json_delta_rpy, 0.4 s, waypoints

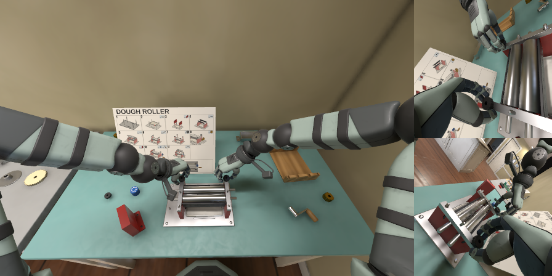R 423 -80 976, 1 0 -100, -7 100 0, 27, tips 13 20 104, 20 59 105, 5 59 105, -8 34 55. L 423 87 975, 0 1 -100, -81 59 1, 27, tips 13 -20 105, 20 -59 105, 5 -60 105, -8 -33 55. Base. Camera 135 -2 1481, 70 -1 -71, -2 -100 0

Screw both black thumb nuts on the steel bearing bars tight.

{"right": {"position": {"x": -0.4, "y": 0.3, "z": 0.0}, "rotation": {"roll": 0.1, "pitch": -0.1, "yaw": 41.0}, "thumb": {"thumb_x": 0.2, "thumb_y": 0.2, "thumb_z": 0.0}, "index": {"index_x": 0.0, "index_y": 0.1, "index_z": 0.0}, "middle": {"middle_x": 0.0, "middle_y": 0.7, "middle_z": 0.5}, "ring": {"ring_x": 0.0, "ring_y": -0.1, "ring_z": -0.3}}, "left": {"position": {"x": -0.2, "y": -1.8, "z": 0.4}, "rotation": {"roll": -0.3, "pitch": 0.0, "yaw": 40.9}, "thumb": {"thumb_x": 0.3, "thumb_y": 0.7, "thumb_z": 0.0}, "index": {"index_x": 0.0, "index_y": 0.1, "index_z": 0.0}, "middle": {"middle_x": -0.5, "middle_y": -0.3, "middle_z": -0.5}, "ring": {"ring_x": 0.0, "ring_y": 0.0, "ring_z": 0.2}}, "base": {"forward": 0.0, "left": -0.1, "turn_left": 0.0}}
